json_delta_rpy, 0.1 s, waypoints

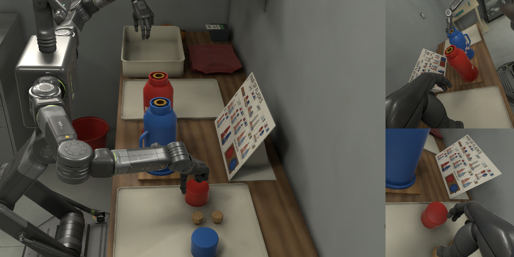R 491 -360 140, 1 1 -100, 67 74 1, 64, tips 15 7 124, 24 86 125, 6 86 125, -10 40 66, -21 40 59. L 325 405 371, 0 0 -100, -43 90 0, 76, tips 15 -1 124, 24 -92 125, 7 -93 125, -10 -40 65, -21 -39 60. Base. Camera 341 -1526 1181, 10 82 -57, 99 -9 4

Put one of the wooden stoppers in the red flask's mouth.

{"right": {"position": {"x": 13.7, "y": -44.9, "z": -46.6}, "rotation": {"roll": -0.5, "pitch": 0.1, "yaw": 1.3}, "thumb": {"thumb_x": 0.1, "thumb_y": 0.1, "thumb_z": -0.1}, "index": {"index_x": 0.0, "index_y": 0.2, "index_z": 0.0}, "middle": {"middle_x": 0.0, "middle_y": 0.2, "middle_z": 0.0}, "ring": {"ring_x": -0.1, "ring_y": 0.8, "ring_z": -0.4}, "little": {"little_x": 0.3, "little_y": 0.0, "little_z": 0.0}}, "left": {"position": {"x": 0.1, "y": 0.5, "z": -0.3}, "thumb": {"thumb_x": -0.4, "thumb_y": 0.1, "thumb_z": -0.1}, "index": {"index_x": -0.2, "index_y": -0.8, "index_z": 0.1}, "middle": {"middle_x": -0.1, "middle_y": -0.4, "middle_z": -0.2}, "ring": {"ring_x": -0.1, "ring_y": -0.1, "ring_z": -0.3}, "little": {"little_x": -0.4, "little_y": 0.0, "little_z": 0.3}}, "base": {"forward": -0.6, "left": -0.3, "turn_left": 0.0}}
